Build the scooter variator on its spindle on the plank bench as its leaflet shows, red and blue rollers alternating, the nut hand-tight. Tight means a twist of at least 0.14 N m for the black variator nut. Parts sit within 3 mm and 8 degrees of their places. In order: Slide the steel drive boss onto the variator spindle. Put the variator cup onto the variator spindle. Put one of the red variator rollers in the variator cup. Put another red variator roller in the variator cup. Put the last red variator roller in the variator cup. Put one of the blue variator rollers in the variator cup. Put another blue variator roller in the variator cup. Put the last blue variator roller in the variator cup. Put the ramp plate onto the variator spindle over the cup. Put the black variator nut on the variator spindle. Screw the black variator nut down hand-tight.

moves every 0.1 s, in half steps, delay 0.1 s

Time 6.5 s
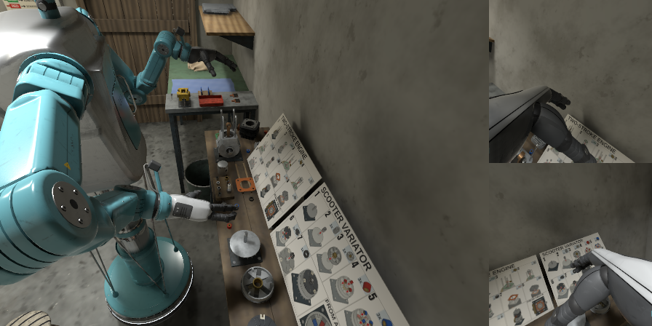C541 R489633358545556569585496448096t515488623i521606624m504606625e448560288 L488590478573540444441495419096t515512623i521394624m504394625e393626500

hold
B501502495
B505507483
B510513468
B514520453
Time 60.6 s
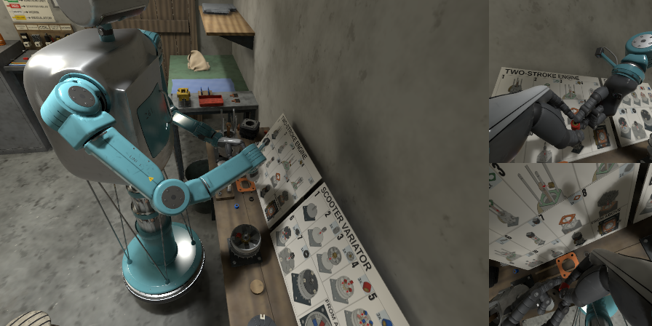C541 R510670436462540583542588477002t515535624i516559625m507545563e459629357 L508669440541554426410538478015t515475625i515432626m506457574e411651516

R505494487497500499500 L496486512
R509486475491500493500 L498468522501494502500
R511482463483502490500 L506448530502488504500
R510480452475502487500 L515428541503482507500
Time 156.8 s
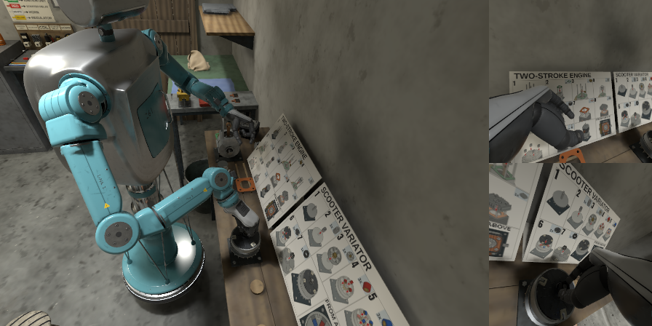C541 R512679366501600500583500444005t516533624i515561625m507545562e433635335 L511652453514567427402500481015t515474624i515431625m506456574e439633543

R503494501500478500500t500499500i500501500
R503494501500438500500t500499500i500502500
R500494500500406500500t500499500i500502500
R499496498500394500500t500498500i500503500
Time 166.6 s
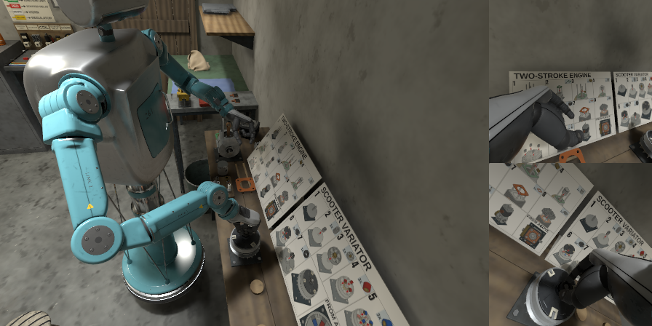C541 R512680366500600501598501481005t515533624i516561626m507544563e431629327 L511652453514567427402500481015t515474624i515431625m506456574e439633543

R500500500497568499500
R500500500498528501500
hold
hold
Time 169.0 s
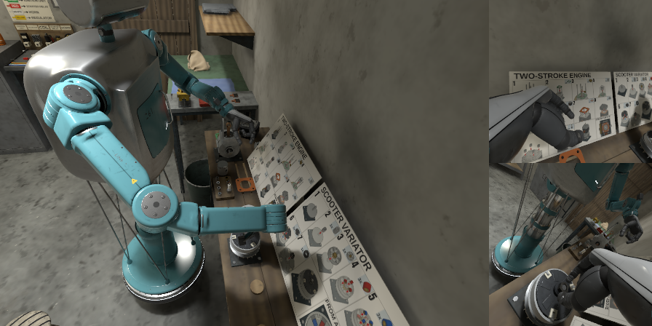C541 R512679366500600501436499577012t515528624i515566626m506543573e464612342 L511652453514567427402500481015t515474624i515431625m506456574e439634543

R500502500496436502500m500501501
R500500500496474502500
hold
hold
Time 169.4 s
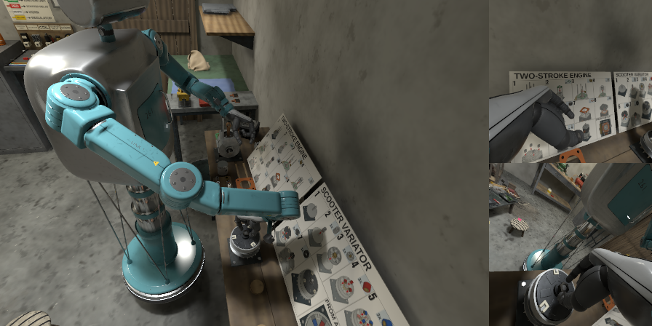C541 R512679366499600501417499556013t515528624i515566626m506544574e470610350 L511652453514567427402500481015t515474624i515431625m506456574e439634543

hold
hold
R500506500t500502500i500496499
R500510500t500504500i500494499
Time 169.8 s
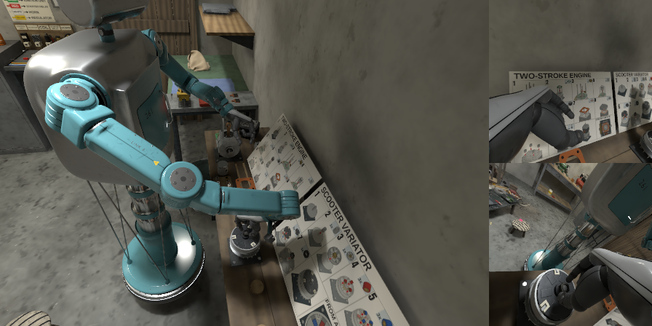C541 R512679366499600500417500556012t515528624i515566626m506544574e470610350 L511652453514567427402500481015t515474624i515431625m506456574e439633543

Rt500504500i500494500
R500502500500506500500t500504500
R499502498499542498500t501500500i500499500
R501502497499580498500t501506499i501494498m500500499e451514425
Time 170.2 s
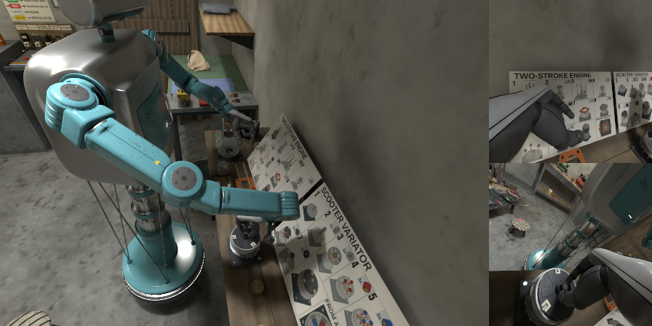C541 R512680367500600500424500565008t515530624i515562626m506544574e468611348 L511652453514567427402500481015t515474624i515431625m506456574e439633543

R501502497500600500500t501511497i502488496m500500497
R499500498502606499500t501515495i502485494
R499500498502606499500m500500497e414516412
R501500497502606499500t502515495i503484494m500500497
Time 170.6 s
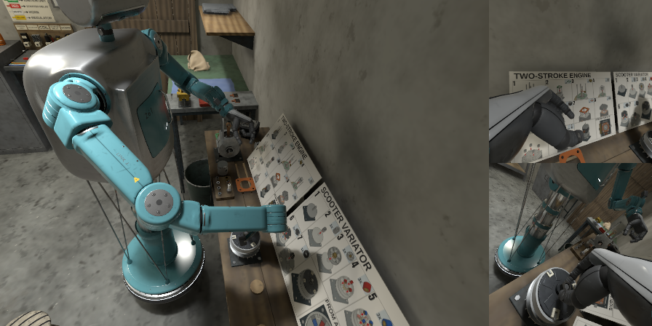C541 R512680366500600499477501597006t515532624i515562625m506544571e453615330 L511652453514567427402500481015t515474624i515431625m506456574e439633543

R501498497502606499500t502514496i503484495m500500497
R499498498502604499500m500500497
R499498498502596499500t501514496m500500497
R499500498502586499500
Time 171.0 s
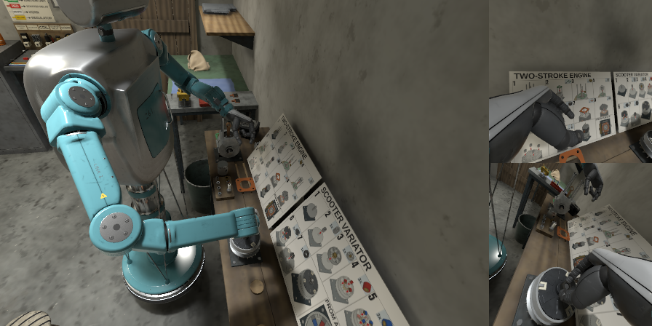C541 R512680366499600499549501587005t515533624i516562625m506544568e438614318 L511652453514567427402500481015t515474624i515431625m506456574e439633543

R499500498502580499500m500500497
R498500501500576500500
R498500501500580500500m500500497
R500500500499586498500
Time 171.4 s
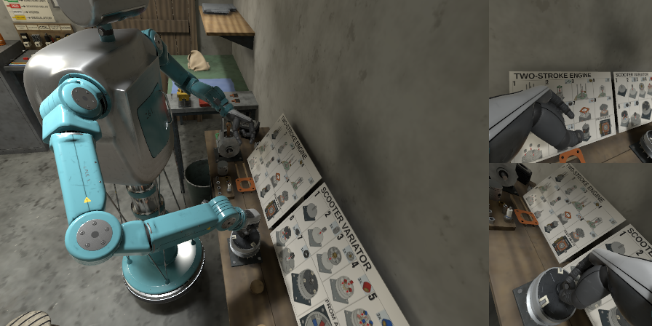C541 R512680366499600500591501541005t515533624i516562625m507544565e432616317 L511652453514567427402500481015t515474624i515431625m506456574e439633543

R500500500499596498500
R500500500499602498500
R502500499499606498500
R502500499497602499500e528558573
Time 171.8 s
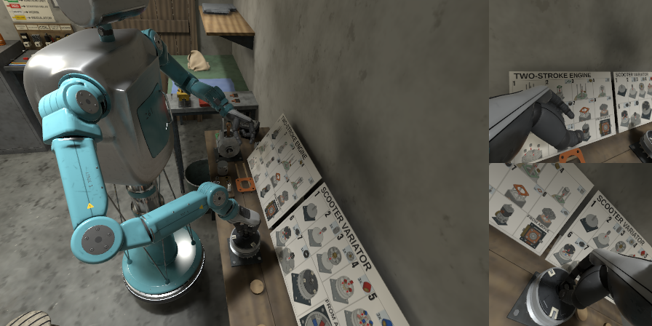C541 R512680366500600501596500472006t515532624i516561625m507544563e431628326 L511652453514567427402500481015t515474624i515431625m506456574e439633543

R500500500498570501500
hold
Rt503515495m500501499
hold
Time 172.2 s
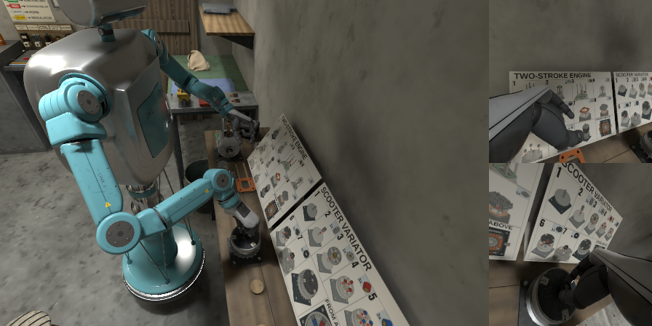C541 R512680366500600501583500444006t515532624i516561625m507544563e435633333 L511652453514567427402500481015t515474624i515431625m506456574e439633543

hold
R500494500t501509498i500491498
R500490500500494500500t500501500i500499500m500499501
R502490499500458500500t499499500i500501500
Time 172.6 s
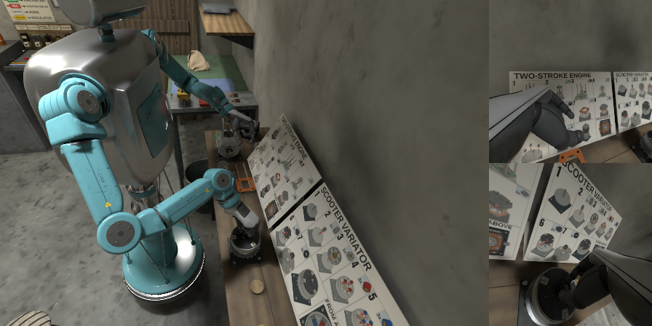C541 R512680366500600500583500445007t515532624i516562626m507545562e435632332 L511652453514567427402500481015t515474624i515431625m506456574e439633543

R502490499500418500500t500498500
R499494498500398500500t500498500i500502500
R497496499502394499500t500498500i500503500
R498498501502398499500t500498500
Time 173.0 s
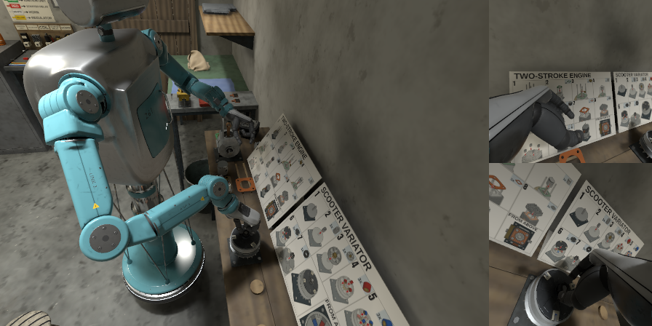C541 R512679366499600499600501508010t515529625i516564626m507544563e431622320 L511652453514567427402500481015t515474624i515431625m506456574e439633543

R500496500502406499500
R501496497502416499500m500500503
R501498497503424501500i499501500m500500506
R502500499501426502500m500499507
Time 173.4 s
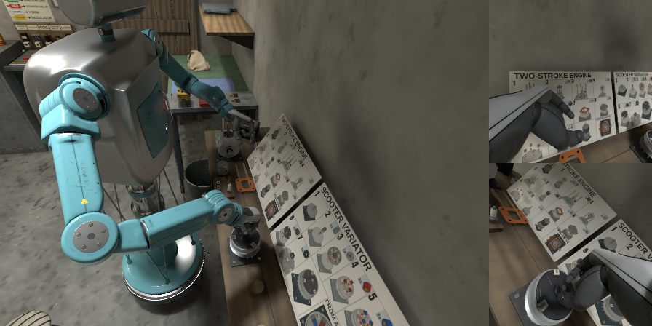C541 R512678366500600500577500564012t515528624i516565626m507544566e434613316 L511652453514567427402500481015t515474624i515431625m506456574e439633543

R500500500500422500500m500498505
R501498502502412499500m500499504
R501498502502404499500
R501500502500396500500m500500502
